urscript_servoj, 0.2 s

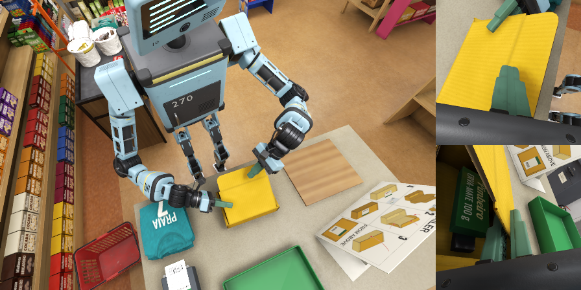R joints 34 27 -33 100 -108 38 -96, 524 -63 118, 51 80 -31, 60 -7 80, 7. L joints 67 30 -47 99 -96 79 -38, 488 55 217, 4 -67 -74, -100 0 -5, 0. Torso joints 494. Base. Camera 719 -142 951, -48 17 -86, 45 89 -8
servoj([0.5977, 0.4708, -0.5703, 1.7407, -1.8882, 0.6625, -1.6754]) # right
rq_move(240) # right
servoj([1.1694, 0.5214, -0.8118, 1.7285, -1.6725, 1.3827, -0.6584]) # left
rq_move(255) # left
set_torso([0.494])
set_base([0.000, 0.000, 0.0000])

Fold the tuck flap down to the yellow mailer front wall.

servoj([0.5943, 0.4686, -0.5696, 1.7350, -1.8813, 0.6582, -1.6799]) # right
rq_move(255) # right
servoj([1.1766, 0.4472, -0.8621, 1.7694, -1.7606, 1.3388, -0.5786]) # left
rq_move(254) # left
